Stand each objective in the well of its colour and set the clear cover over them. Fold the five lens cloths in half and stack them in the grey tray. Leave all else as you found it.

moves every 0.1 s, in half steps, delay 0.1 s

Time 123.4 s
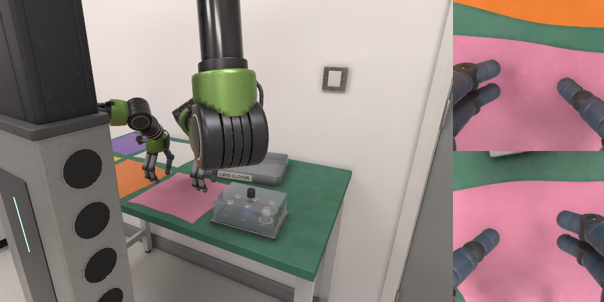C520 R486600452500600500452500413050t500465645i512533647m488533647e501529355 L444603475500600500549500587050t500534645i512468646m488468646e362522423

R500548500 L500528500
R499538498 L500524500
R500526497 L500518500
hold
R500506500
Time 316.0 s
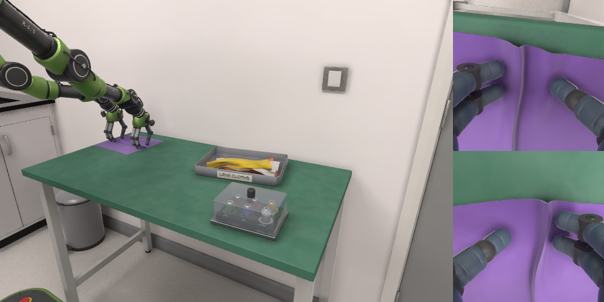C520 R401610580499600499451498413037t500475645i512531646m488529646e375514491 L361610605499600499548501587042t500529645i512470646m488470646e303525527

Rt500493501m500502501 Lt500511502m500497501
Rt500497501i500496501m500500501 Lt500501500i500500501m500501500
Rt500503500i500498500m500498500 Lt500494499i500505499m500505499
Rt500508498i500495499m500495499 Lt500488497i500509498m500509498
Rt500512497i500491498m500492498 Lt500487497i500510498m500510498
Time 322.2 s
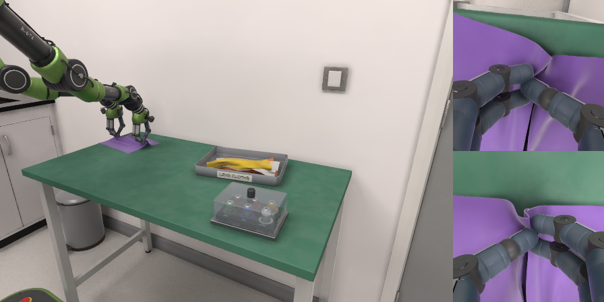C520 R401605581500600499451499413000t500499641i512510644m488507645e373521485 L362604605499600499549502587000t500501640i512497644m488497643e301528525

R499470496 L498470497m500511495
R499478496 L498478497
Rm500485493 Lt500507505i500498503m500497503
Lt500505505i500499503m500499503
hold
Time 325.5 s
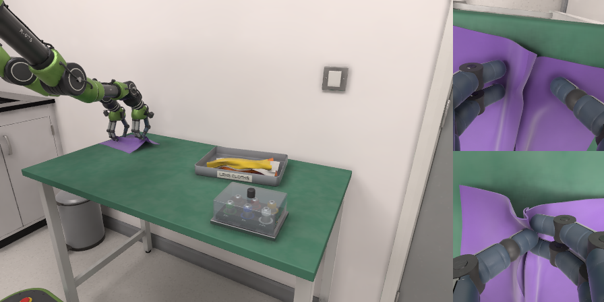C520 R401601580500600499451499413000t500499641i512510644m488507645e372523483 L364610608499600499548501587039t500528645i512472647m488472647e305521530

hold
Lt500502500
hold
Lm500501500
Lt500502501
Lt500501501i500501500
Lt500495499i500505499m500505499
Lt500490497i500509498m500509498
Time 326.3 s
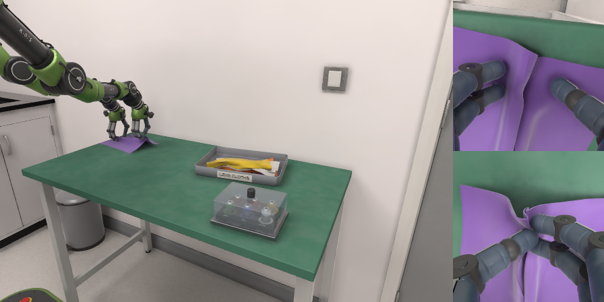C520 R401601580500600499451499413000t500499641i512510644m488507645e373523484 L364610609499600499548501587039t500528645i512472647m488472647e306520531

Lt500488497i500510498m500510498
Li500510498m500508498
Lt500493498i500511498m500507498
Lt500497500i500509499m500504500
Lt500510504i500498502m500493503
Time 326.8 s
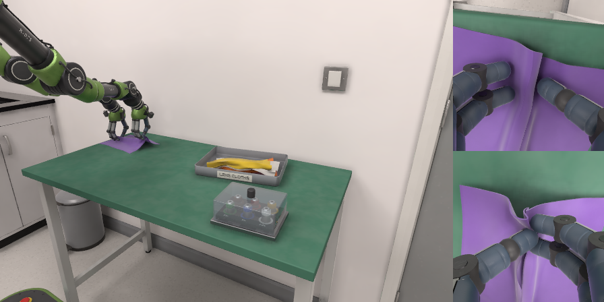C520 R401601580500600499451499413000t500499641i512510644m488507645e373523484 L363610608499600498548502587017t500515642i512478645m488483644e306520531

Lt500510504i500498502m500494503
Li500498502m500495502
Lt500504502i500500501m500498501
Lt500501501i500501500m500501500
Lt500497499i500504499m500504499
Lt500496499i500505499m500505499
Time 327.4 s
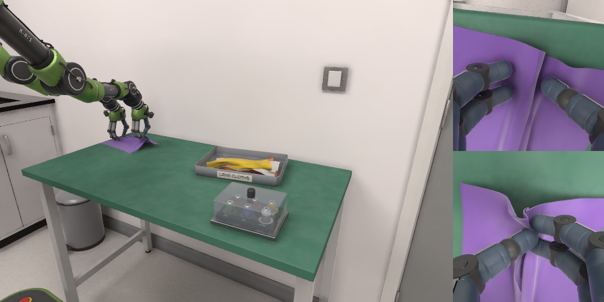C520 R401601580500600499451499413000t500499641i512510644m488507645e373523484 L364610608499600499549501587024t500520645i512477646m488480646e306520531

Lm500504499
Lt500493498i500508498m500505498
Lt500491497i500510498m500507498
Lt500487495i500514496m500510497
Lt500489495i500514496m500509497
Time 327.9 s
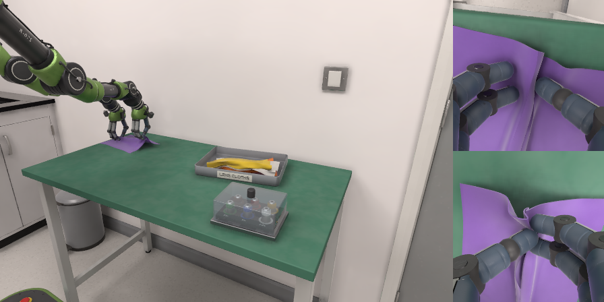C520 R401601580500600499451499413000t500499641i512510644m488507645e373523484 L364610608499600498548502587010t500512642i512481645m488487644e306520531

L498502497t500490496i500512497m500511497
Lt500495499i500508498m500509498
Lt500496500i500506499m500507498
Lm500507498
hold
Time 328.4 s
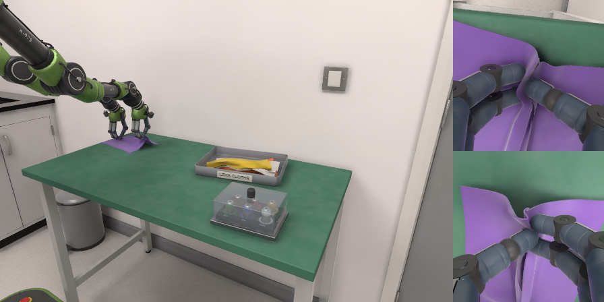C520 R401601580500600499451499413000t500499641i512510644m488507645e373523484 L364610608499600499549502587000t500506641i512489644m488489644e306520531

Lt500494498i500507498m500509498
Li500508497m500510497
Lt500488494i500513495m500515494
Lt500487493i500514494
Lt500486492i500515494m500516493
hold
hold
hold
Lm500516493
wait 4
R499492498 L498496497
R499486498 L498488497
R499480498 L499478496t500485492
R498476497 L499468496
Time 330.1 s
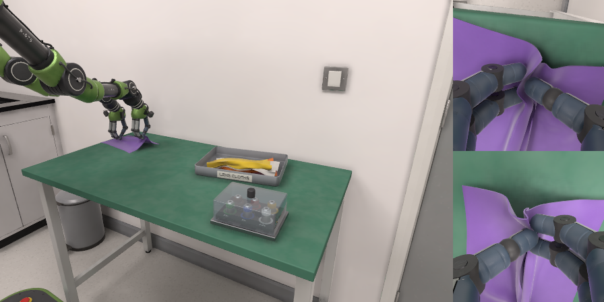C520 R401599581500600499451499413000t500499641i512510644m488507645e372524483 L364609608499600498548502587000t500505641i512490645m488491645e305522530

R498472497 L499460496
R498468497 L498454494m500516493
R499464498 L499448496502500499500
R499462498 L499446496i500515493
R499458498 L500440497
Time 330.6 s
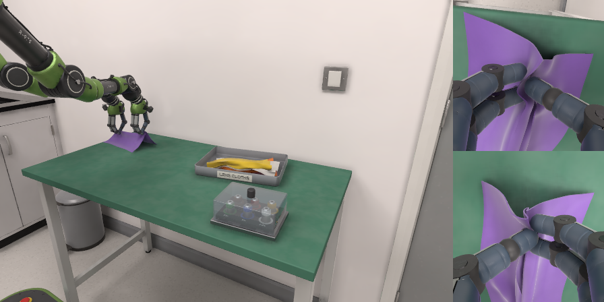C520 R401593581500600500451500413000t500499641i512510644m488507645e372525482 L364600608500600499548501587000t500505641i512490645m488491645e302526526

R499454498 L500436497
R499450496 L499430498
R499446496 L499424498
R499446496 L498422497
R500444497 L499420496
